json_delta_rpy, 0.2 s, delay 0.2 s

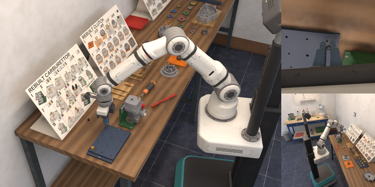R 617 197 910, 0 0 -100, -8 -100 0, 8. Base. Camera 287 1340 2119, 11 -75 -66, -99 -14 0

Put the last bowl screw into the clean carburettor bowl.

{"arm": {"position": {"x": -18.5, "y": -22.1, "z": 35.1}, "rotation": {"roll": 0.0, "pitch": -0.1, "yaw": -2.0}, "grip": 0.05}}
